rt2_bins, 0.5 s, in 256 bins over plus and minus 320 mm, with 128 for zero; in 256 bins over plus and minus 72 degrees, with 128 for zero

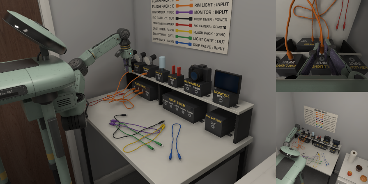R 726 284 208, 11 0 -99, -3 100 0, 12. Base. Camera -27 -970 630, 50 78 -37, 83 -56 -6

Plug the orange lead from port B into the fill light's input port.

0 135 128 128 128 127 128 254 128 128 128
